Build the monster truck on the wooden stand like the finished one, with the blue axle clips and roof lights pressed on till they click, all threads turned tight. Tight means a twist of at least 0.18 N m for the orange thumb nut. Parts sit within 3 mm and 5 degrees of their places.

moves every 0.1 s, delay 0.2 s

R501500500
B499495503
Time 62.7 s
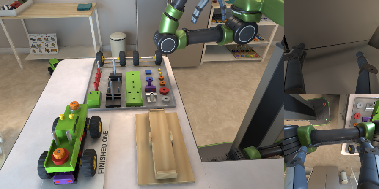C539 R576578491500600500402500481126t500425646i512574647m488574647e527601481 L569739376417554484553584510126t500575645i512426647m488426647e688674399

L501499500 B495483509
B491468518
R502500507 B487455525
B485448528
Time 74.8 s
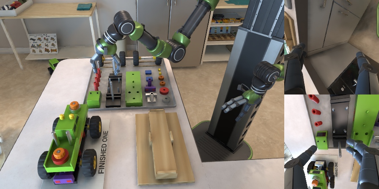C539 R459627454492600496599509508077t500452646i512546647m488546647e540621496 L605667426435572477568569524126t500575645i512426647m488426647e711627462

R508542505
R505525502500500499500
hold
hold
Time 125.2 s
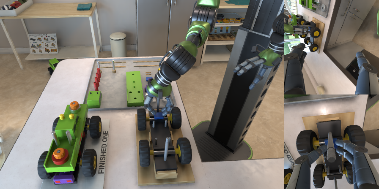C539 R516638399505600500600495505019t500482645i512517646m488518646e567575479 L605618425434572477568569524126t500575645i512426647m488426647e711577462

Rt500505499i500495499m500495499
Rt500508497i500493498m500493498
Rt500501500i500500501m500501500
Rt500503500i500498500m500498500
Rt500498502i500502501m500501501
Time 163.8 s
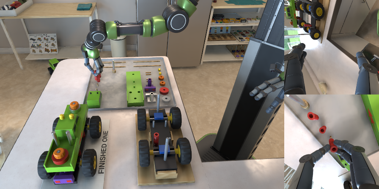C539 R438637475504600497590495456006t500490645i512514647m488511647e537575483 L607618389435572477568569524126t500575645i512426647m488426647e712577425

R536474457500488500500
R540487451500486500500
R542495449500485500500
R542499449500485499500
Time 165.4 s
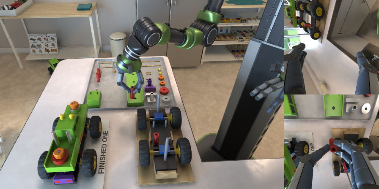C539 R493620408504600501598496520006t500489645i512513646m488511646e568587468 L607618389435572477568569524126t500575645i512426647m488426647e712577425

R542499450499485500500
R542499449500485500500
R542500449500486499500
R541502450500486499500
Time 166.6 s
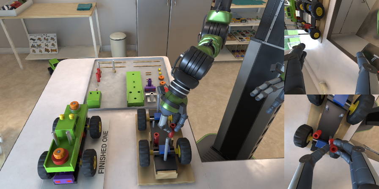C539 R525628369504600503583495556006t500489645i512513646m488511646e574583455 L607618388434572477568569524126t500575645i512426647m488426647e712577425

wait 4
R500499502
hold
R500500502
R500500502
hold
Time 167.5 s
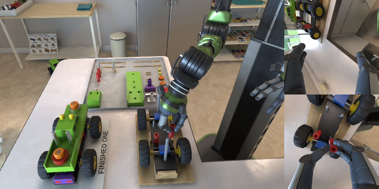C539 R524628369504600502583496555006t500489645i512513646m488511646e574583455 L607618389434572477568569524126t500575645i512426647m488426647e712577425

hold
R498500500502500498500
R497502499503500496500
R496503498503500496500
R498504499502500497500
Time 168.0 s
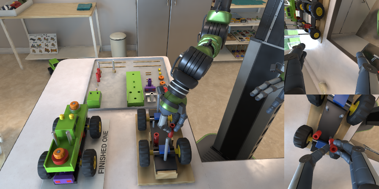C539 R524628369504600503583495555006t500489645i512513646m488511646e573583455 L607618389434572477568569524126t500575645i512426647m488426647e712577425

R499505500
R501508502
R501515502
R501520502
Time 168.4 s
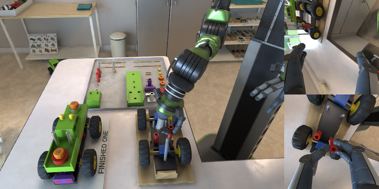C539 R523630368508599506583490555006t500489645i512513646m488511646e571581452 L607618388435572477568569524126t500575645i512426647m488426647e712577425

R500521501t500511496i500488495m500490496
R500517501
hold
hold
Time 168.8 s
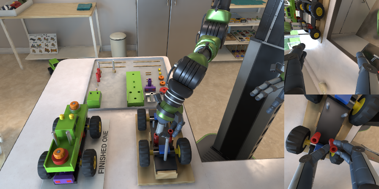C539 R523637369509599506583490555006t500489645i512513646m488511646e571582452 L607618389434572477568569524126t500575645i512426647m488426647e712577425

hold
R500498502t500509497i500491497m500493497
R500497502t500503499i500497499m500498499
R500497501t500499500i500501500m500501500
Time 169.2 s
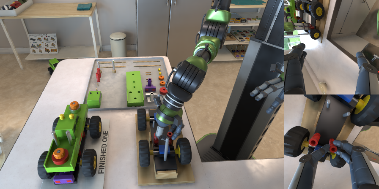C539 R523638369508599506583490555006t500489645i512513646m488510646e572582452 L607618388434572477568569524126t500575645i512426647m488426647e712577425

Rt500498500i500502500m500502500
Rt500497500i500503500m500503500
R501496502t500496500i500504500m500504500
R500485503t500494500i500506500m500506500
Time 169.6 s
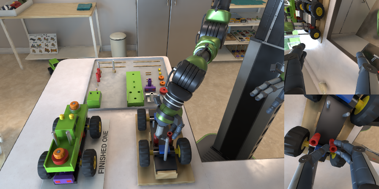C539 R523638369508599506583490555010t500487646i512515647m488512646e572582453 L607618388435572477568569524126t500575645i512426647m488426647e712577425

R497474506499501500500t500496500i500503500m500504500
R488467517499504500500t500495499i500503500m500505500
R478468532500508500500
R469478545500511501500
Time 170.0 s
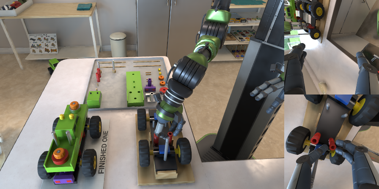C539 R523634369508599505583490555020t500481646i512519647m488517646e572582453 L607618388434572477568569524126t500575645i512426647m488426647e712577425

R464489552500513501500t500499500
R462497555500513501500
R461499556500514500500
R461499555500514500500
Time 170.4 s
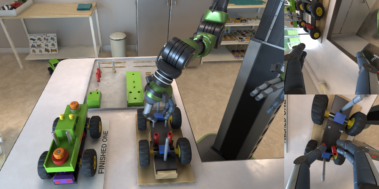C539 R513625382508600504589491545025t500478645i512521647m488521646e570585459 L607618388434572477568569524126t500575645i512426647m488426647e712577425

R461499555500514501500
R462499555500514501500
R462500556501513501500
R462499555500513501500
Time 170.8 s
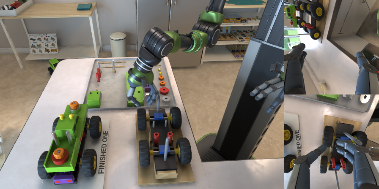C539 R499625401509600502595491529026t500478645i512521647m488521646e568587467 L607618389434572477568569524126t500575645i512426647m488426647e712577425

R462499555500513501500
R462499555500514501500
R462499555501514501500
R462500555501514501500
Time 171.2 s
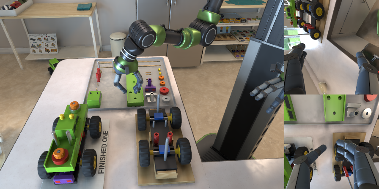C539 R485625420508600500599492514026t500478645i512521647m488521646e565587473 L607618389434572477568569524126t500575645i512426647m488426647e712577425

R462499555501514501500
R461499554500514501500
R462499555500514501500
R462499555500514501500
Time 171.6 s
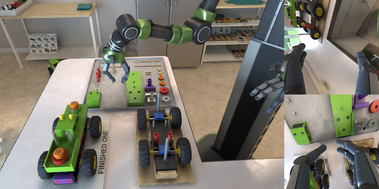C539 R471625440508600499600492496026t500478645i512521647m488521646e560587477 L607618389434572477568569524126t500575645i512426647m488426647e712577425

R462499555501513501500
R462499554501513501500
R462500554501513501500
R463504553501514502500
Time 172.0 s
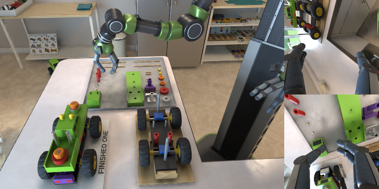C539 R456625461507600498597493478026t500478645i512521647m488521646e550583482 L607618389435572477568569524126t500575645i512426647m488426647e712577425

R464511552501513502500
R470526544500511501500
R477539534500508501500
R487544520500505501500
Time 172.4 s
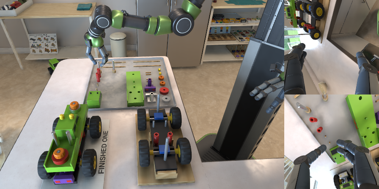C539 R444627477505600497593494464026t500478645i512521647m488521646e542579485 L607618389435572477568569524126t500575645i512426647m488426647e712577425

R495538509
R500524502
hold
hold
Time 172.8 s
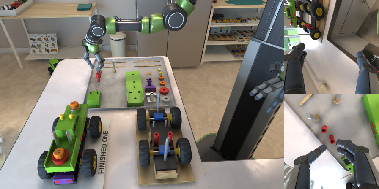C539 R437641487505600497590494457026t500478645i512521647m488521646e536575488 L606618389435572477568569524126t500575645i512426647m488426647e712577425

hold
hold
hold
hold
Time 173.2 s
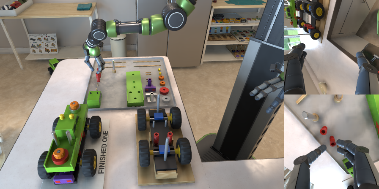C539 R437644487504600497590495457026t500478645i512521647m488521646e536575488 L607618389435572477568569524126t500575645i512426647m488426647e712577425

hold
hold
R502499499
hold
R502499499
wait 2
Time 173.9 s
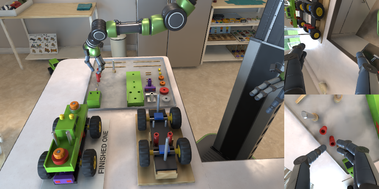C539 R437644486504600497590495457026t500478645i512521647m488521646e536575488 L607618389435572477568569524126t500575645i512426647m488426647e712577425

R502506499501501500500
R503514499t500503500i500496500m500496500
R503519499t500504500i500495500m500495500
R502518500t500504500i500495500
R501511500t500504500i500495500m500495500
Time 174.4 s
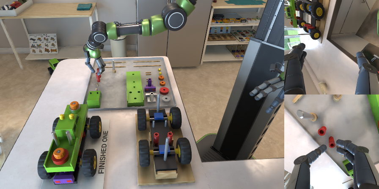C539 R438648486505600498590495456021t500480645i512518647m488518646e535574488 L607618389435572477568569524126t500575645i512426647m488426647e712577425

R501504500500500500500t500504500i500495500m500495500
R501500500t500504500i500495500m500495500
Rt500504500i500495500m500495500
Rt500499500i500499500m500495500
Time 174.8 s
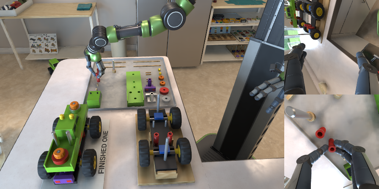C539 R437651486505600498590495456012t500484645i512514647m488513647e534574487 L606618389435572477568569524126t500575645i512426647m488426647e712577425

Rt500499500m500495500
Rt500504499i500496499m500498499
Rt500510497i500493498m500497498
Rt500511496i500492497m500496497
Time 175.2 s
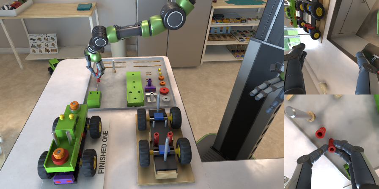C539 R438651486505600498590495456010t500484646i512512647m488509647e534574487 L607618389435572477568569524126t500575645i512426647m488426647e712577425

Ri500492497m500494497
hold
Ri500491497m500493498
Ri500491496m500493497
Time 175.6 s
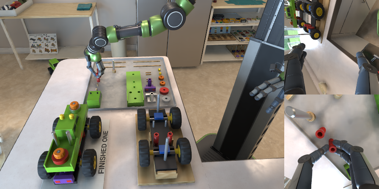C539 R437651486505600498590495456007t500487645i512511647m488510646e534574487 L607618389435572477568569524126t500575645i512426647m488426647e712577425

R502497500t500509496
R504488496500499500500
R509478490499498501500t500510496m500493497
R520475475499495501500i500491496
R532477460500492500500i500490496m500492497
R540480449500489500500t500511496i500489496m500491497
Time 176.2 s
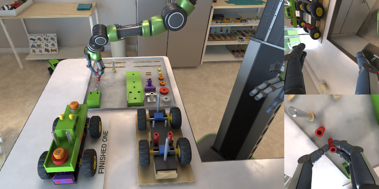C539 R438648485505600498590495457006t500487645i512511647m488510646e536575487 L606618389435572477568569524126t500575645i512426647m488426647e712577425

R542482446500489500500m500491496
R542483446500489500500
R541483447500489499500i500489495
R541483447500489499500
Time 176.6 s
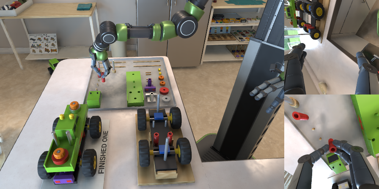C539 R450641469504600498594496467006t500487645i512511647m488509646e549583483 L607618389435572477568569524126t500575645i512426647m488426647e712577425

R541483447500489499500
R541483447500489499500
R541482447499489500500
R541482447499489500500
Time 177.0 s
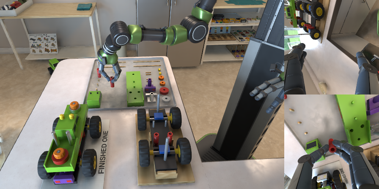C539 R465635450504600499598495480006t500487645i512511647m488509646e559587480 L607618389435572477568569524126t500575645i512426647m488426647e712577425

R542483447499489500500
R541483447500489499500
R541483447500489499500
R541482447500488499500
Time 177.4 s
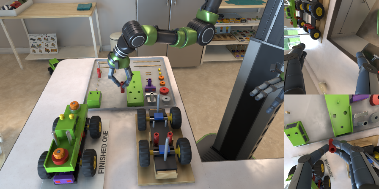C539 R479629431504600500600496493006t500487645i512511646m488509646e566588476 L607618389435572477568569524126t500575645i512426647m488426647e712577425

R541482447500488500500
R541482447499489500500
R541485448499489500500
R540495450499490499500
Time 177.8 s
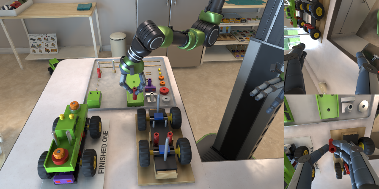C539 R493623412505600501600495508006t500487645i512511646m488509646e569588471 L607618389435572477568569524126t500575645i512426647m488426647e712577425

R536507454500490499500
R525520467500493499500
R514527482
R506522494
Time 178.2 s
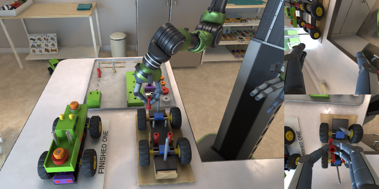C539 R507620394505600501598495520006t500487645i512511646m488509646e571587465 L607618389434572477568569524126t500575645i512426647m488426647e712577425

hold
hold
hold
hold
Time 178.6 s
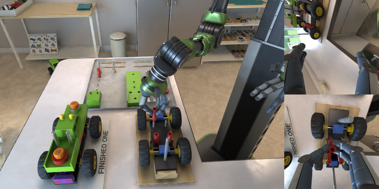C539 R511628389505600502597495523006t500487645i512511646m488509646e572586464 L607618388435572477568569524126t500575645i512426647m488426647e712577425

hold
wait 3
R500500502
hold
R500500502
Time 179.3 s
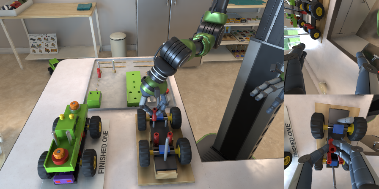C539 R511628389505600501597495523006t500487645i512511646m488509646e572587464 L607618389435572477568569524126t500575645i512426647m488426647e712577425

hold
hold
R499502501500499499500
R499504500500499498500
R499507500
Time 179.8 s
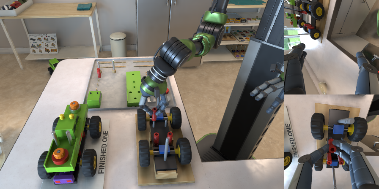C539 R511628390505600501597495523006t500487645i512511646m488509646e572587464 L607618389434572477568569524126t500575645i512426647m488426647e712577425

R499510500
R500516501
R500520501
R501521501
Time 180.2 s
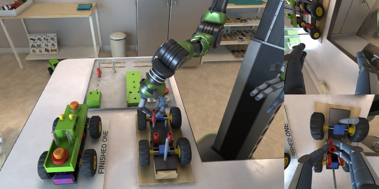C539 R510631389507600502597493524006t500487645i512511646m488509646e572586464 L607618389435572477568569524126t500575645i512426647m488426647e712577425

R501516501
R501510501
hold
hold
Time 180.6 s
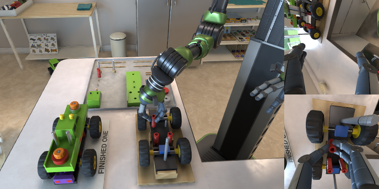C539 R510638389507600501597493524006t500487645i512511646m488509646e572587464 L607618389434572477568569524126t500575645i512426647m488426647e712577425

hold
R500499501t500506498i500494498m500496499
R500498501t500501500i500499500m500499500
Rt500498500i500501500m500501500
R501498501t500497500i500503500m500503500
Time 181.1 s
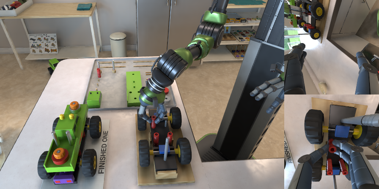C539 R510638389507600501597493524007t500487645i512511647m488509646e572587464 L607618389434572477568569524126t500575645i512426647m488426647e712577425

Rt500496499i500504499m500504499
R501496501t500495500i500507500m500508500
R500486502
R499473503t500497500i500505500m500506500
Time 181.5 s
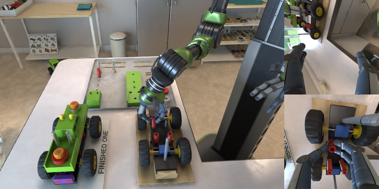C539 R510638389507600501597493524016t500482645i512516646m488514646e572587464 L607618389435572477568569524126t500575645i512426647m488426647e712577425

R494459511500502501500t500498500i500503500m500504500
R487455521500505501500t500498500
R478464535500508500500
R470480546500510500500
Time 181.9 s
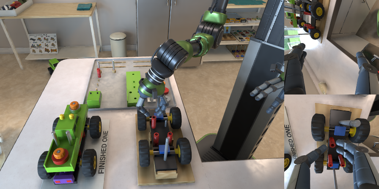C539 R509628391506600501597494523024t500479645i512520647m488520646e572587464 L607618388434572477568569524126t500575645i512426647m488426647e712577425

R466494553500512500500
R464501556500513500500
R463504556500513500500
R464505555500512500500
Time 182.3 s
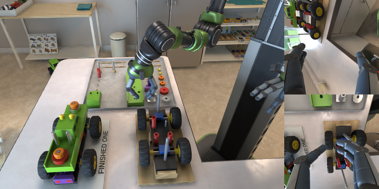C539 R498621407506600500599494511026t500478645i512521647m488521646e570587468 L607618389434572477568569524126t500575645i512426647m488426647e712577425

R464505555500512501500
R464505555501513501500
R464506555501513501500
R464505554501513501500
